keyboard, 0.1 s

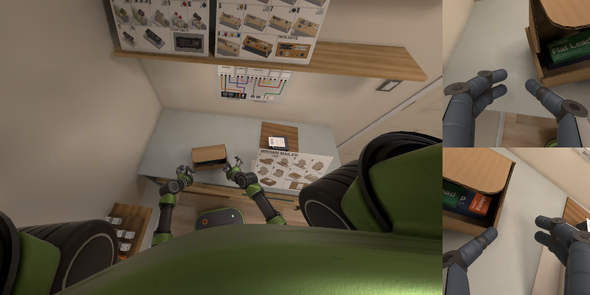R 69 863 352, 0 58 82, 83 -45 32, 50, tips 0 -34 145, 12 33 146, -12 32 146. L -222 886 315, -18 64 75, 93 35 -7, 24, tips 0 21 146, 12 -20 146, -12 -20 146. Base. Camera 1030, 0 88 47, 100 0 0

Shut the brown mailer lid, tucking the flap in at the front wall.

R> d3 r7 k2 l6 L> a4 r3 s2 k4 j5
